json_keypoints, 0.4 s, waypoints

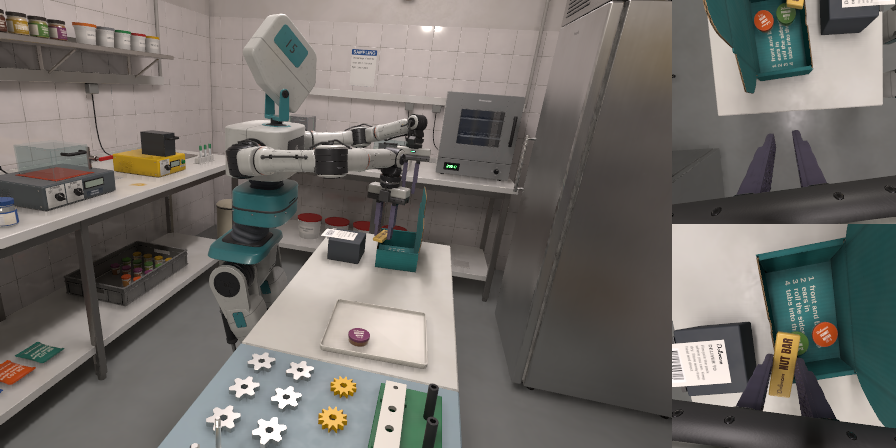R 485 -87 103, -1 -1 -100, 96 -29 -1, 34. L 549 205 195, 0 -9 -100, -100 -2 0, 27. Base. Camera 534 -1377 566, -15 93 -33, 98 19 7
{"right": {"points": [486.1, -86.4, 223.4, 459.2, -79.3, 103.6, 510.4, -95.0, 103.1]}, "left": {"points": [549.6, 216.2, 314.0, 526.0, 204.6, 194.6, 572.8, 205.8, 194.4]}, "base": [0.0, 0.0, 0.000]}

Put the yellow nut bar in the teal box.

{"right": {"points": [509.7, 1.8, 182.9, 483.5, 2.1, 63.0, 535.6, 2.2, 62.9]}, "left": {"points": [549.6, 216.8, 313.8, 525.9, 205.0, 194.4, 572.7, 206.2, 194.2]}}
